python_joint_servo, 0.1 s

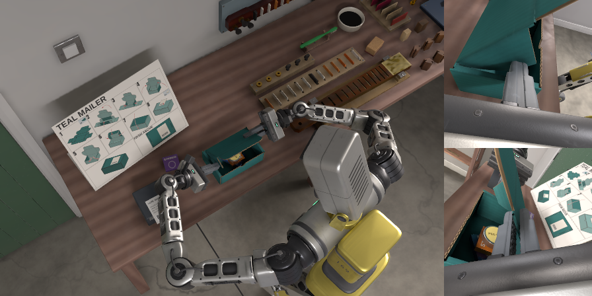R joints 37 46 -45 108 -57 36 -108, 453 -35 127, 22 97 -8, 71 -10 70, 7. L joints 64 51 -69 87 -43 68 -78, 460 112 89, -13 -90 -42, -99 14 1, 0. Torso joints 332. Base. Camera -59 572 1638, 32 -30 -90, -68 -74 1
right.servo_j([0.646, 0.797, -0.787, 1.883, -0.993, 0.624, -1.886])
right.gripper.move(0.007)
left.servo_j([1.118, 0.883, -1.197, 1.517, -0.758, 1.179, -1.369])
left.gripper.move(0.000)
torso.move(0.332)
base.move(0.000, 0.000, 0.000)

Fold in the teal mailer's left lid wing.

right.servo_j([0.636, 0.791, -0.779, 1.883, -0.987, 0.628, -1.908])
right.gripper.move(0.000)
left.servo_j([1.118, 0.881, -1.199, 1.516, -0.760, 1.177, -1.369])
